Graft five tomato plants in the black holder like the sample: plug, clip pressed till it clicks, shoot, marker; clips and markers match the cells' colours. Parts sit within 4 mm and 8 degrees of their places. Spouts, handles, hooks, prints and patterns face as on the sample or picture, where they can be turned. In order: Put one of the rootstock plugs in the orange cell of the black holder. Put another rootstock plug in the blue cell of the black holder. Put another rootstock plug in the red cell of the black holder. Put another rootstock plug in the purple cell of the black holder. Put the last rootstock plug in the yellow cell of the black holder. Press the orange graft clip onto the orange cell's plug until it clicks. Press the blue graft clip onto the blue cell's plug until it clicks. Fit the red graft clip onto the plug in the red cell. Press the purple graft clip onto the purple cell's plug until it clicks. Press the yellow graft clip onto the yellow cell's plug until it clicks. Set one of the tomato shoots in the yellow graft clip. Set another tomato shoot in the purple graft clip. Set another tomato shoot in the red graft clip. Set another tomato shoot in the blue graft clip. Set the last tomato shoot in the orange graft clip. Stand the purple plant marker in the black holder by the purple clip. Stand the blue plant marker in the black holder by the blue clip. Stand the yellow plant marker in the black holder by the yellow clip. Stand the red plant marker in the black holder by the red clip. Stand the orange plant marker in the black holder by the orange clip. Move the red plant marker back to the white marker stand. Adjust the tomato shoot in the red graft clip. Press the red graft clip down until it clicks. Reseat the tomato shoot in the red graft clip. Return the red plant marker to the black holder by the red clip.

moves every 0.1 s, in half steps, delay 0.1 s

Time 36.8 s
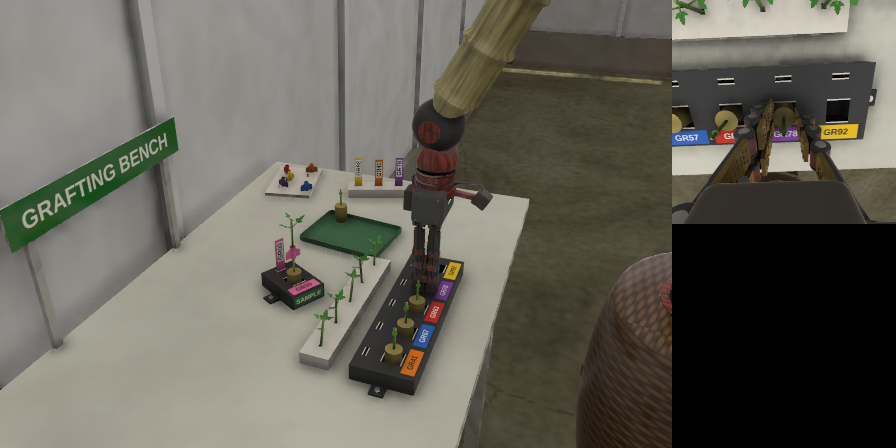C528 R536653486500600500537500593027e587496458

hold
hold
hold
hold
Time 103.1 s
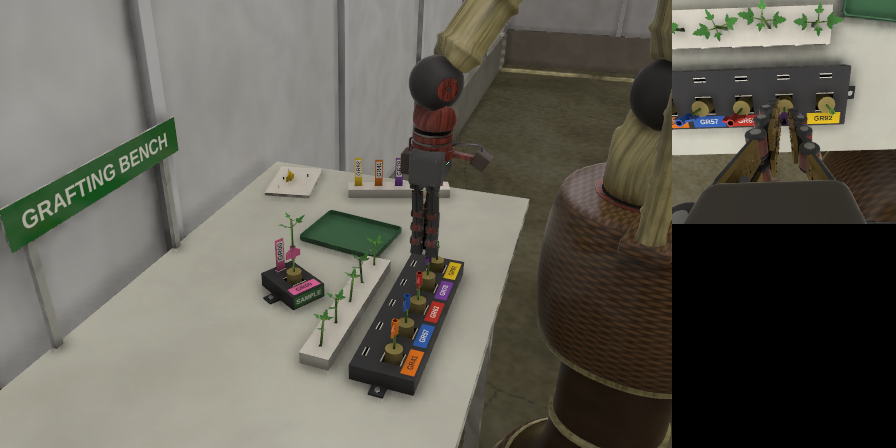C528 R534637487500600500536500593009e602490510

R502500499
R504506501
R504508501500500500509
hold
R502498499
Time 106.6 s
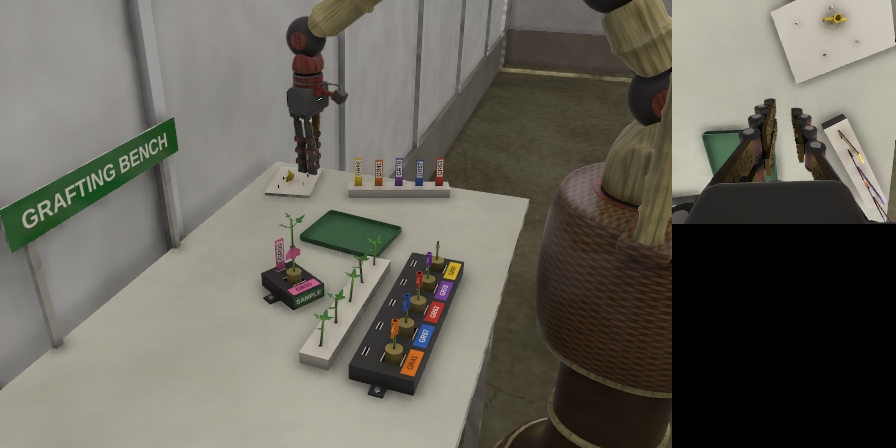C528 R480641586501600499549501587018e565517554

R451510596502504501500
R454512589502504501500
R464524572501504502500
R475536552
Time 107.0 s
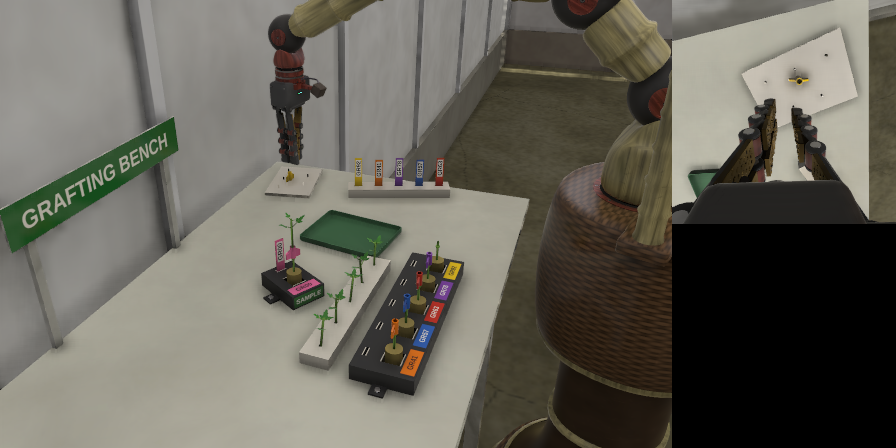C528 R469644606501600500552500585018e557532565

R487538530
R496530509
R502516499
hold
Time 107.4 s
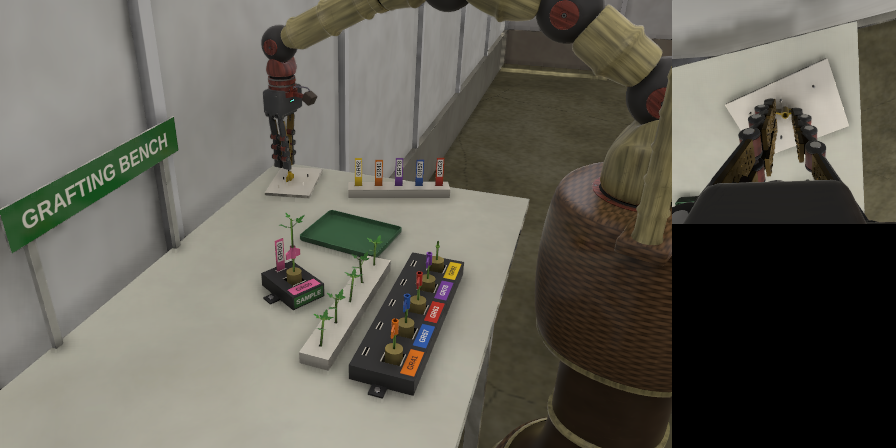C528 R465652614501600499553500585018e553542569

hold
hold
R502504501500502500500
R503510503
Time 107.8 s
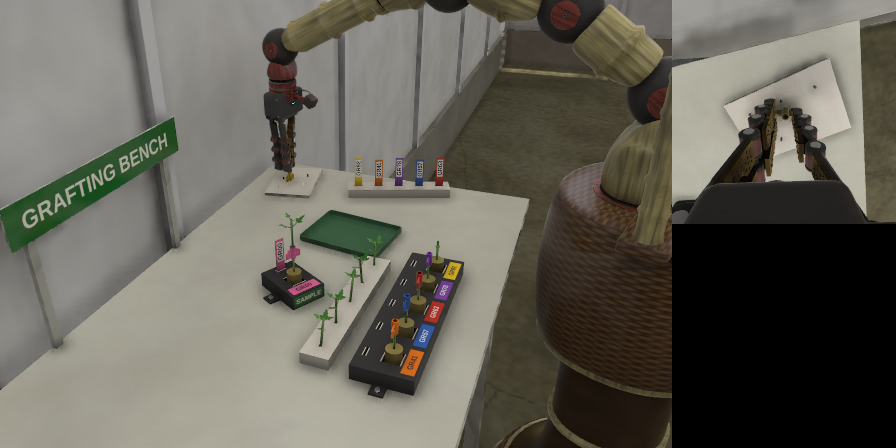C528 R465653614500600500553500585018e553542569

R505516503
R504516501
hold
hold
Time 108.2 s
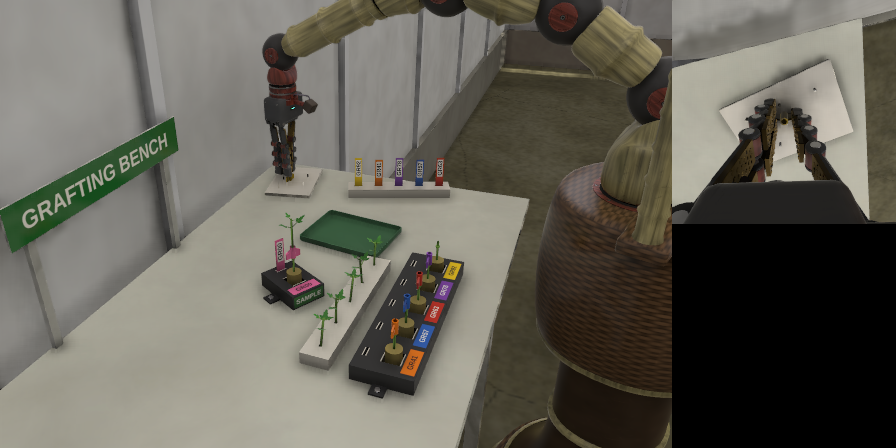C528 R465656614501600499554500584018e552545570

R504496499501500502491
R504496499501500502488
hold
hold
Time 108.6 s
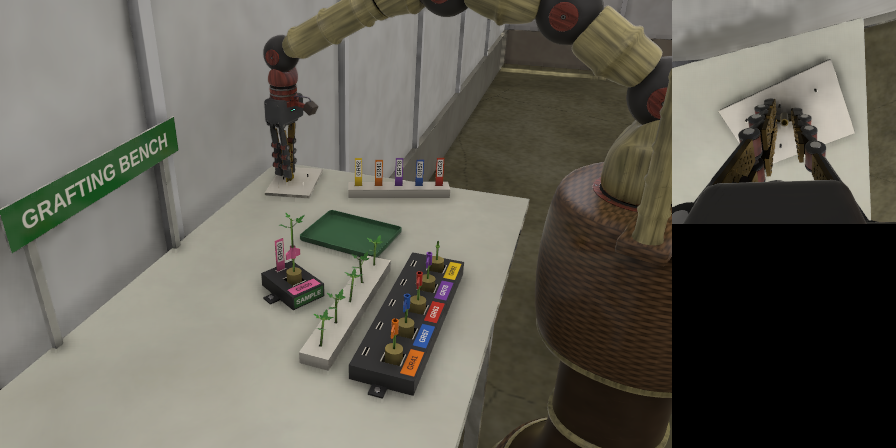C528 R465656614500600500554500584018e552544570

hold
hold
R504500501
hold
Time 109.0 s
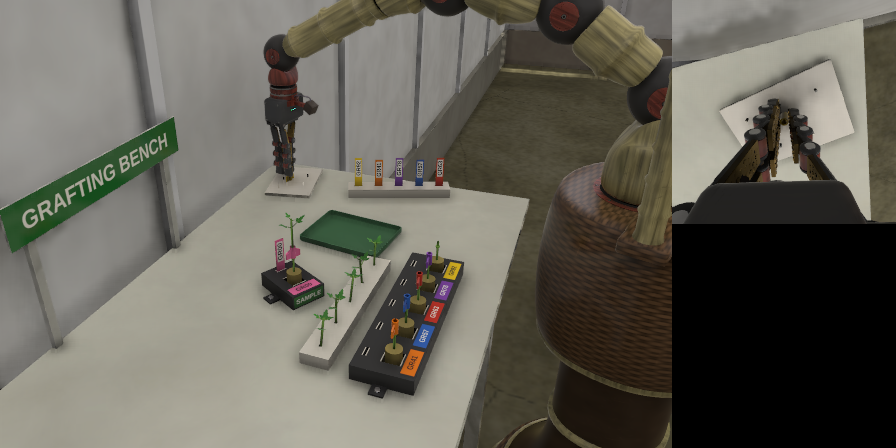C528 R465656614500600500554500584010e552544570

hold
hold
R504486501
R507470496
R520448474
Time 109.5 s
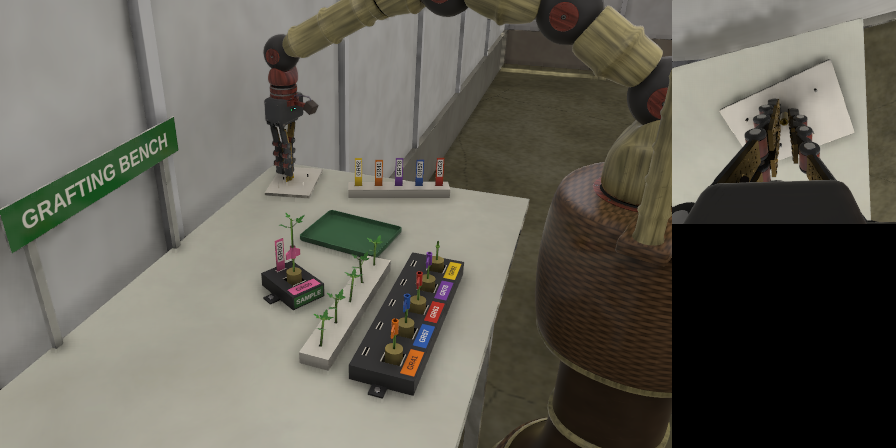C528 R466656614500600500554500584009e553544570

R536440449500498500500
R552446424500496500500
R563464411499496498500
R568478405499496498500
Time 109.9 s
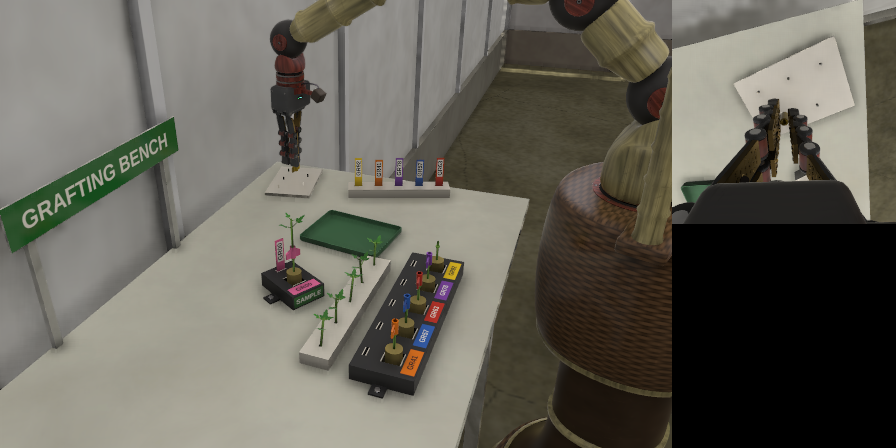C528 R471646605499600500552500585009e559529564

R567480403499496498500
R568478405498494499500
R567478403498494499500
R567478403498496499500
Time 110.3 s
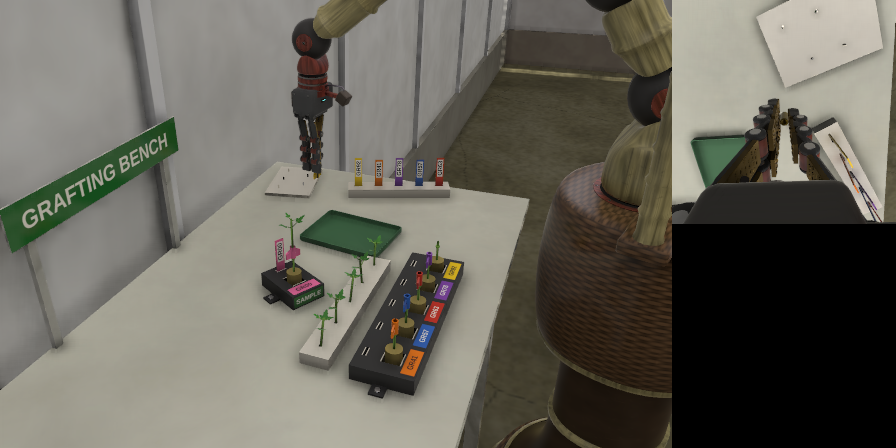C528 R485642585499600501550500587009e568514552

R567480403499496498500
R565478404498496499500
R565480404498494499500
R565478404
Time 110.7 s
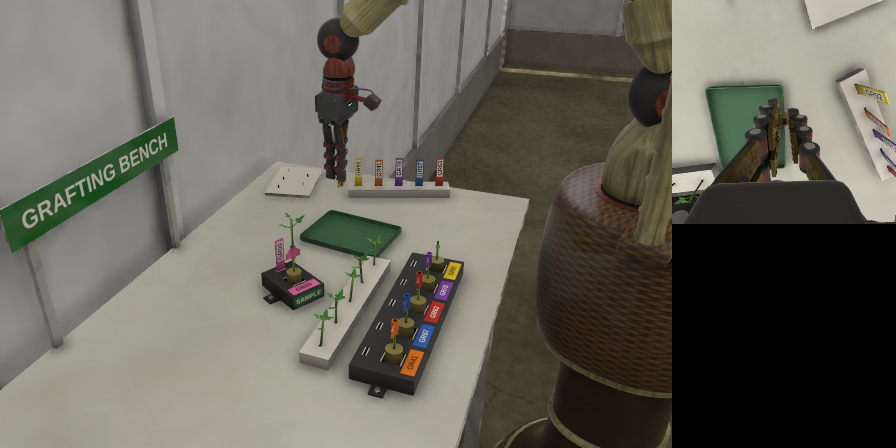C528 R499638565499600501547500588009e579503542

R567478403499496498500
R565478404498496499500
R567480403498494499500
R566478406498494499500
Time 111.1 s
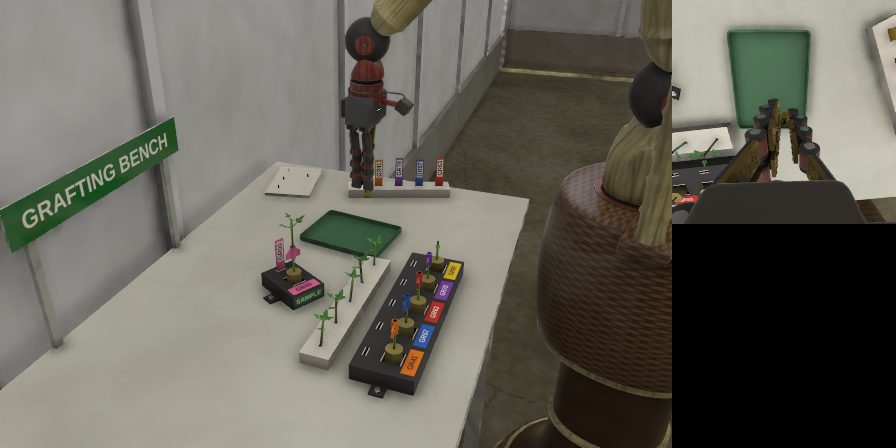C528 R512634545499600501544500590009e591494532

R565478404
R565478404498496499500
R565480404498494499500
R564480406498494499500
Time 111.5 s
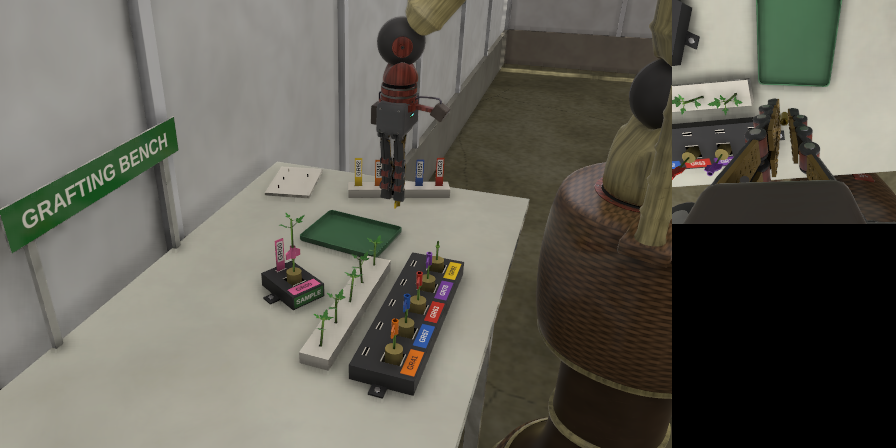C528 R524631528499600501541500591009e603488524

R560484409498496499500
R552500424498496499500
R540516442
R524528467
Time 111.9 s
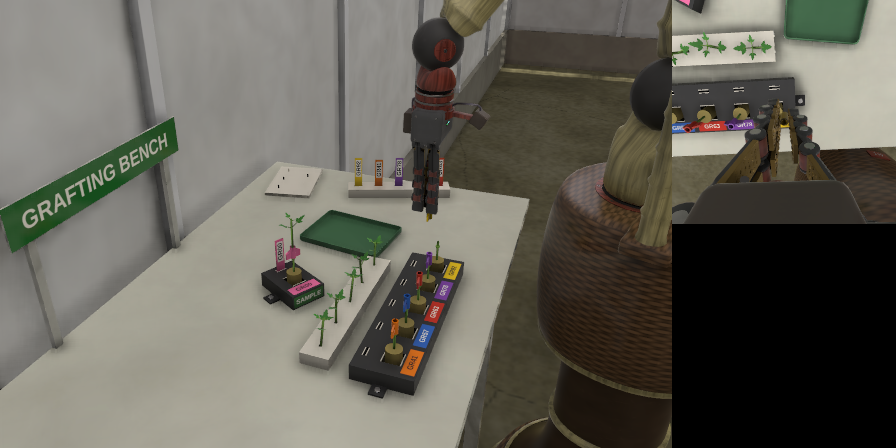C528 R538628508499600501537500593009e613485518

R508530485
R503520497
hold
hold
